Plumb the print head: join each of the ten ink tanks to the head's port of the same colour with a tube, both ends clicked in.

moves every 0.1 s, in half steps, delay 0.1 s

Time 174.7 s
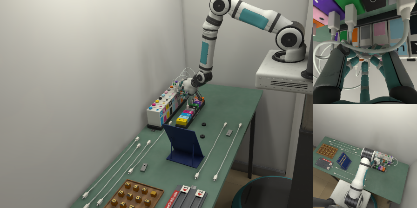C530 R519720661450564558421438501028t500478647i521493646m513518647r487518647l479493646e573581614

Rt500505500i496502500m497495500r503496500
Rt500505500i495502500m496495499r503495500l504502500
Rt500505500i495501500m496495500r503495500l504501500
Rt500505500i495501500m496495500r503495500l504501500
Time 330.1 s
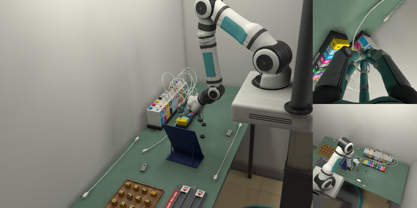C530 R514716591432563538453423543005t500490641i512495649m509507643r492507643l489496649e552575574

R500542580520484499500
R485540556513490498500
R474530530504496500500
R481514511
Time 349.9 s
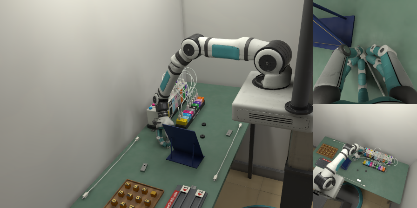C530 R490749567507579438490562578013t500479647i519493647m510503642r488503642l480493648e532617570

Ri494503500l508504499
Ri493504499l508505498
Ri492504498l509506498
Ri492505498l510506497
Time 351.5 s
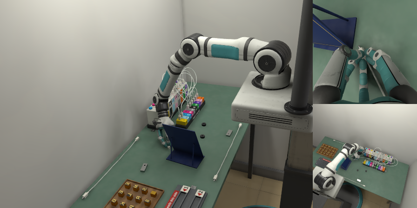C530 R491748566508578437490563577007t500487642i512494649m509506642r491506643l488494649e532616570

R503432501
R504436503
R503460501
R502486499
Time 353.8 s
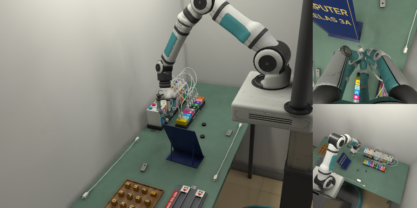C530 R492704569494595469470528591005t500489641i512495649m508506643r491506643l488495649e545564556

R510448515528490518500
R510450522528490518500
R513454527528492518500
R513458532528494518500
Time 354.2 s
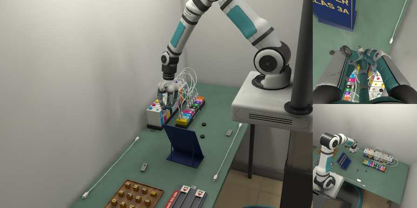C530 R494693574482598489461503592005t500489641i512495649m508506643r491506643l488495649e555551548

R514462538530496517500
R516468543532496516500
R518474551532500516500
R519480558530504517500
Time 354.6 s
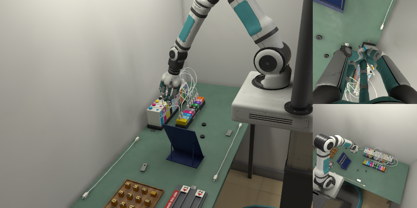C530 R496685584470595511459477588005t500489641i512495649m508506643r491506643l488495649e564544543

R517486563529508515500
R515494568531510514500
R509504571533508513500
R508514574534504510500
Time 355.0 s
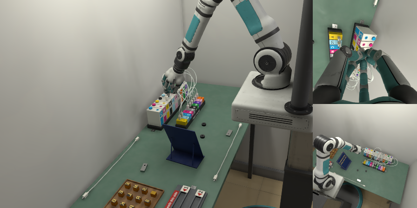C530 R498683599461585534468452582005t500489641i512495649m508506643r491506643l488495649e567543543

R502526574535500508500
R496538571536496505500
R493556565536492501500
R491572560536490501500
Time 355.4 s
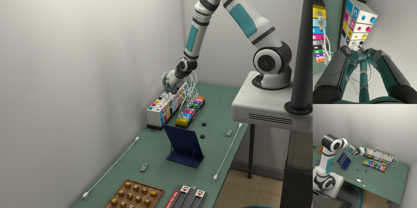C530 R497689615456571554470431566005t500489641i512495649m508506643r491506643l488495649e560550552

R484580554534490502500
R479580548529492501500
R477564540518494500500
R480542532507498501500
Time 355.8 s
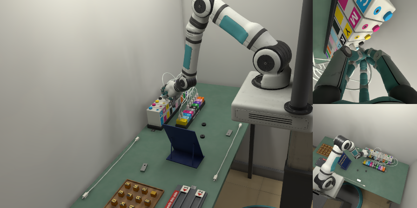C530 R493706627452558566466418547005t500489641i512495649m508506643r491506643l488495649e547570565

R489518519
hold
hold
R502500499
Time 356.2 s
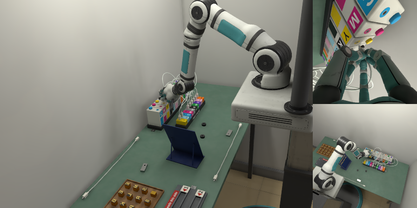C530 R491710631451556567467417545005t500489641i512495649m508506643r491506643l488495649e544577568

hold
hold
hold
hold
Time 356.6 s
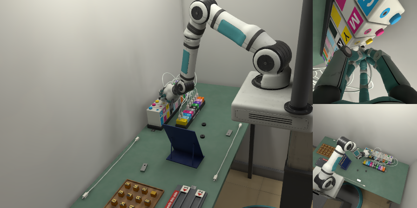C530 R491710631451556567467417545005t500489641i512495649m508506643r491506643l488495649e544577568

hold
R501504497503500501500
R503512496504500503500
R503514496504500503500
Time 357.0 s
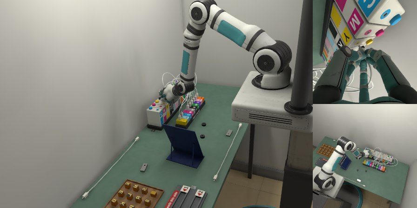C530 R490711631451555567467417544005t500489641i512495649m508506643r491506643l488495649e544578568

R504514498
R504512498504500503500
R505514496
R505514496
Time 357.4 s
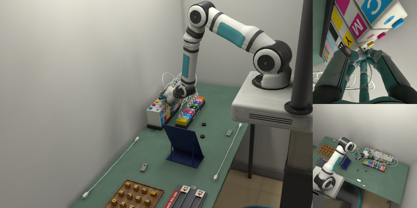C530 R491713630450552569469415542005t500490641i512496649m508507643r491507643l488496649e542582569

Rt500502499m490490492r511490491
Rt500501500l525508483
hold
hold
R505516497500500500500t500504498i472508480m488487489r513487489l529509480
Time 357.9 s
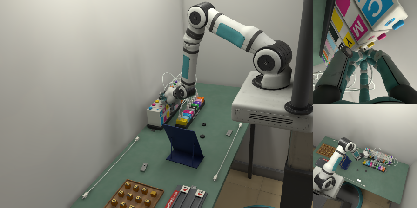C530 R491713630450551569469414541005t500492640i512497649m508508643r491508644l488497649e542583570

R506522495501500502500t500508495i466511472m484481483r517481482l535511472
R508526494501500502500t500509494i465510471m483480481r517480481l536511470
R510530493500500500500i464510471r518479481l536510470
R508526494500500500500t500505497m482479481
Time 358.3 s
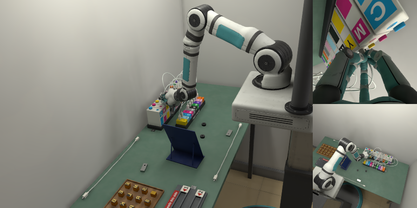C530 R491715630448548571472412539002t500497637i511498649m508508643r491508644l489497649e541585570

R511528490499500498500
Rt500501500r518479480l537510470
Ri464510470m482478480
Rt500501500l538510470
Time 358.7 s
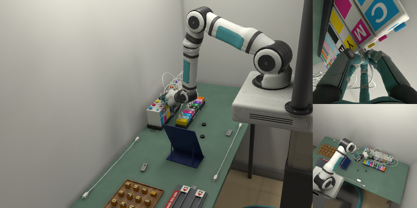C530 R491715630448545572473411536001t500500636i511499649m508509644r491509644l489498649e540588571

Rl539510471
Ri463510470r518478479
R510524493493500494500t500501499m482477480l541511471
R505516497487500491500i462510470r518477479
R501504502482500486500t500501499i461510470m481476479l541510470
R496496506487500491500r518477479l542511469
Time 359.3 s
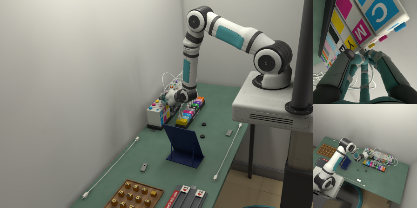C530 R491715630448546572473411537001t500500635i512499649m509510645r492510644l489499650e541586570

R494492510i461511470m481478479l541512469
R495492509t500498502i470509478m486485486r513485486l531510478
Rt500489507i490504491m495498497r504498497l510504490
Rt500484510i504499496m502508502r497508503l492498497
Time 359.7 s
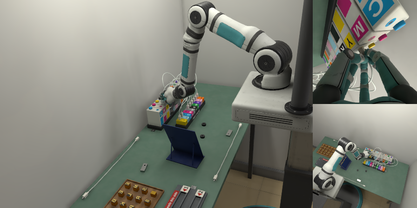C530 R491714631451554568468416544000t500498637i512495650m508506644r493506644l489496652e542582569

Rt500482510i506499496m503510503r496510503l492499495
R497498504t500479511i506499496m503511503r496511503l492499495
Rt500477511i505499498m502509502l495499497
Rt500476511i502500500m501502500r499502500l498499500
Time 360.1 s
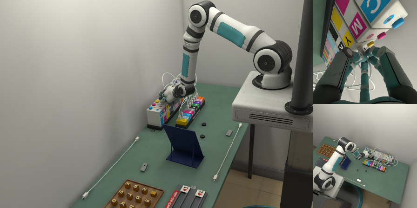C530 R490712631451554568468416543012t500494639i516494646m511514646r490514646l483495646e543581569

R500508500t500474512i500500502m500499500r500499500
R507502492t500472513
R516494482t500468512i502499501m501501500r499501500l498499501
R528470465t500496500
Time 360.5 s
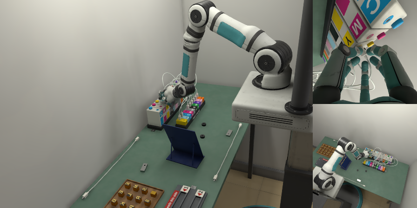C530 R491713630451554568468416543028t500474649i518494647m512516647r488516647l481494646e543581569

R536464454t500502498
R526474470500500500500t500510496r499501500l499500500
Rt500509497
R502500499
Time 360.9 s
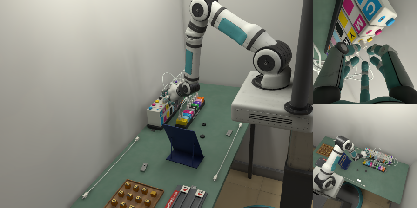C530 R496707623451554568468416543032t500472649i520493647m513518647r487517647l479493647e545574565

hold
R502498499t500502499
hold
R502498499
hold
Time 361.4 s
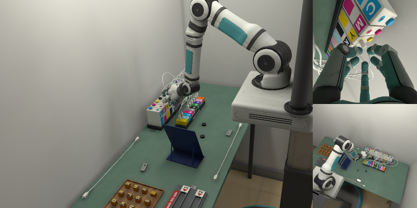C530 R496707623451554568468416544028t500478646i521493647m513518647r487518647l479493647e545573565

hold
R492478493499498498500t500499500i501500500m501501500r499501500l499500500
R481456483499494498500
R467444472498486492500
R455444466498476486500
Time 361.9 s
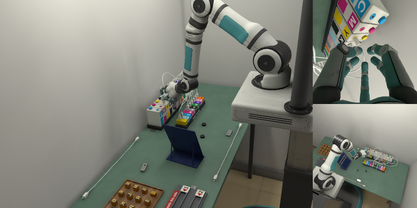C530 R493701620449555566465417543029t500477646i521493647m513518647r486518647l478493647e546569562

R448454461499470483500
R448470461499470483500
R446482461498470481500
R450490464498470481500
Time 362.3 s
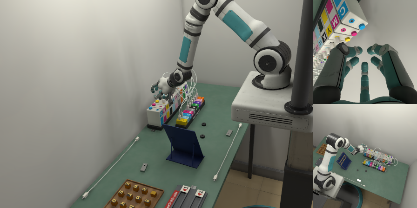C530 R481693611444563554446423534030t500477646i521493647m514519647r486519647l478493647e549560555

R452492465499470480500
R454496464499470480500
R454502464499470480500
R455510466499470480500
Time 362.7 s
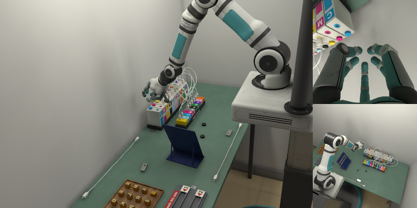C530 R469692603444572540428433520030t500477646i521493647m514519647r486519647l478493647e548558551

R451520463497472479500
R449532462495476476500
R451552466492480473500
R453566467487484473500
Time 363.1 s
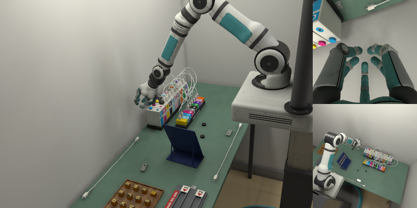C530 R458699594451583527415448506030t500477646i521493647m514519647r486519647l478493647e543562549

R466570474487486473500
R476566483492486475500
R483562488497484479500
R486558489498482481500
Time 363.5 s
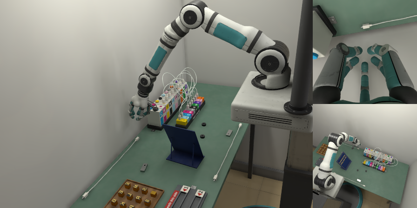C530 R451715589467593516406466498030t500477646i521493647m514519647r486519647l478493647e533576550

R489558490500480482500
R489558492501482484500
R493550494500490491500
R496538497
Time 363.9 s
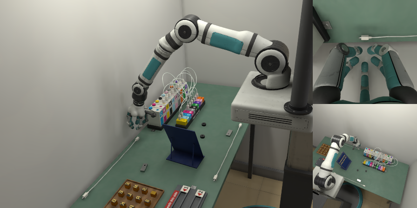C530 R448728587477597512403479486030t500477646i521493647m514519647r486519647l478493647e526590551

R499518498
R502504499
hold
hold
hold
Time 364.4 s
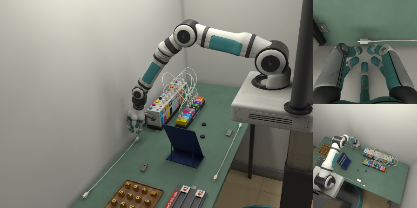C530 R448732586477597512403479485030t500477646i521493647m514519647r486518647l478493647e525595551

hold
R502498504
hold
Rr500501500
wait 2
R503526501500498500500
R504554498
R504568498
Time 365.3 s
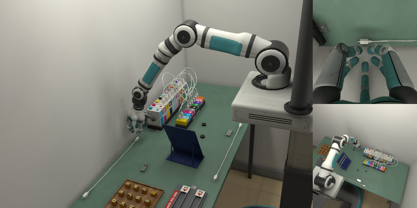C530 R448734587477596512403479485029t500477646i521493647m514519647r487518646l478493647e524597551

R504562498
R504546498r499500500
R504530498
R504516500
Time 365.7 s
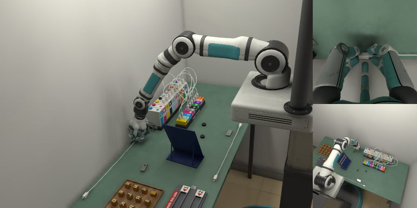C530 R448748586477597512403479484030t500478646i521493647m514519647r487519646l478494646e522608552

R504516500t500502501i497501500m498497500r502497500
Rt500503501i496501500r503496500
Rt500503501
Rt500503501i496501500m498497501r503496500
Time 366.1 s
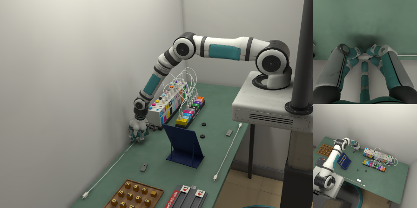C530 R448748586477596512404479484025t500481646i519494646m513518646r488517647l477493647e522609552

Rt500504501i496501500r503496500l501500500
Rt500504501i496501500m498497501r503496500
Rt500504500i496501500m498496500r503496500l501500500
Rt500498500i496502500m501499500r501499500
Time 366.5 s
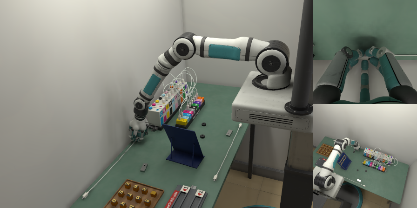C530 R448748586476596512404478484018t500486646i514495646m511518647r491513647l476493647e522609552

Ri495502500
Rt500503499i497501498m499495498r503495497l504501498
Rt500507498i492503495m495490496r507491494l510502496
Rt500511495i487504491m492485492r510486490l516504492
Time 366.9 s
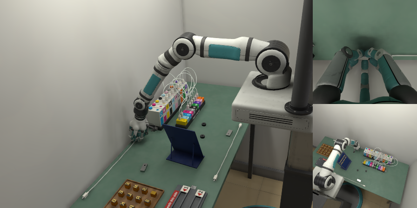C530 R448748586476596512404478484017t500486646i512496647m510518646r491512647l476493647e522609552

R507508501t500511494i486505491m492485492r511486490l516504492
R506500499
R506488499
R506472499
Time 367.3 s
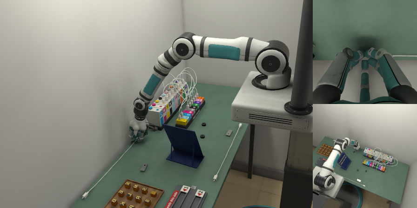C530 R448748586477597512404479484013t500488646i512496646m507516646r492512647l478494646e522609552

R503454501t500508496i488504493m496489494r508488492l513503494
R503444501t500506496i490504494m497490495r507490493l511502495
R504456500
R504480500t500507496m497491495r507490494
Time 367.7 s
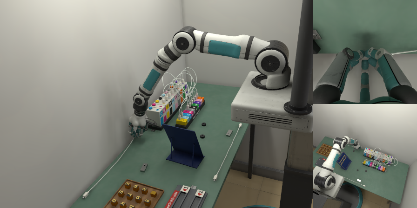C530 R448740586477597512404479484013t500488646i512496646m508515646r492512647l478494646e523601551

hold
R501498502
hold
R506486499
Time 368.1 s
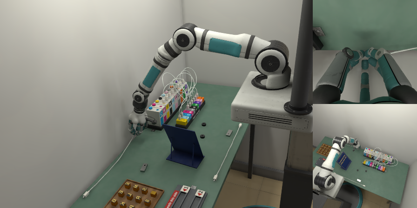C530 R448737586477597512403479484013t500488646i512495646m508515646r492512647l478494646e524599551

R513468498
R531460496500504500500
R558468492501510497500
R574490489501516497500
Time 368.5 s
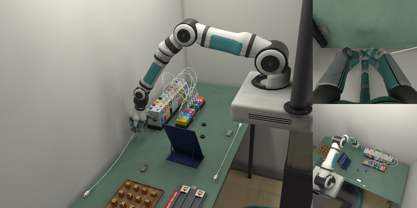C530 R451732586477597513403479485013t500488646i512495646m508515646r492511647l478494646e525593551

R574518489500520500500
R556538493498520501500
R531546496498514501500
R513538498500508500500
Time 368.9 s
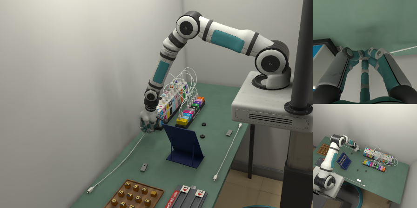C530 R466735583480597515402480499013t500488646i512495646m508515646r492511647l478494646e528587551

R504516500
hold
hold
hold
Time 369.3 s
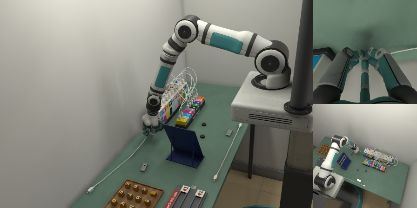C530 R467740583480597516402480502013t500488646i512495646m508515646r492511647l478494646e526591551

hold
R497514495m496492496l511501496
R492528488
R488530484499500503500
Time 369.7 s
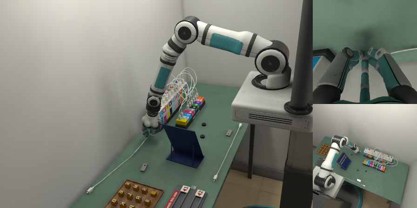C530 R467742582480597516402480502013t500487646i512495646m508515646r492511647l478493646e526592551

R487524482
R490518485
R495510489t500506497i493504495m497494496r505492495l508501496
R497504495t500502499i497501499m499498499r502497499l503500499
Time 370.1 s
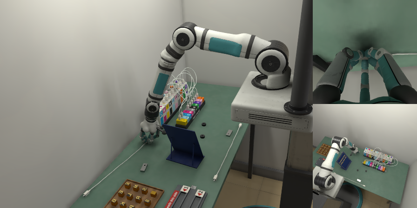C530 R464748579480597516402479502013t500487646i512495646m507515646r492511647l478493646e523598550

Rt500499500i501500500m500501500r500501500l499500500
R503500501500500500500m501501500r500501500
R503500501t500499500i501500500l499500500
Rt500499500i501500500m501501500r499501500
Rt500497500i503499500m502503500r498502499l497499500
Rt500490500i510497500m506506501r494507499l493497500
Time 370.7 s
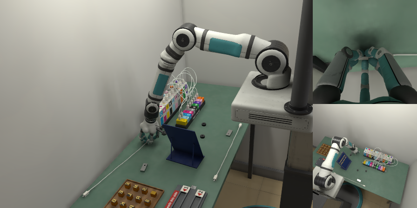C530 R463748578480597516402479502016t500486646i513495647m508517646r491513647l476493647e523599549

Rt500485500i515496500m509508501r493509500l489495500
Rt500480500i520495499m509509501r493510500l489495500
Rt500480500i520495499m507507500r494508500l492497500
Rt500483501i516495500m504503500l497499500
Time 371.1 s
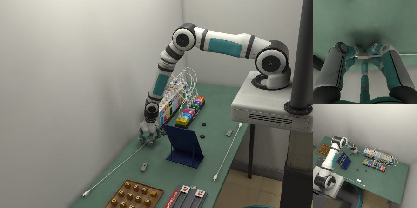C530 R463748579479597516402479502037t500475645i524492645m516524646r485521647l466489647e523598549

R504500500t500491502i507498501m501500500r498503500l502501500
R504486500t500497503i502499502l505502500
R504468500
R503444501t500502501i498500501l504501500
